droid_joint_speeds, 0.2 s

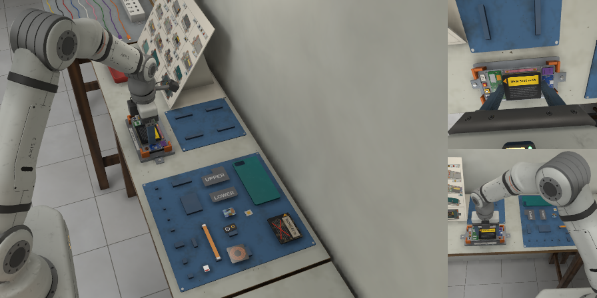R joints -47 37 99 0 44 45, 440 403 37, -1 -1 -100, 3 -100 1, 78. Torso joints 440. Camera 291 -598 965, 26 66 -71, 94 -35 2

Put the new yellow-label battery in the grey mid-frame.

[0.00, 0.03, 0.00, 0.00, -0.03, 0.00, 0.33, 0.000]
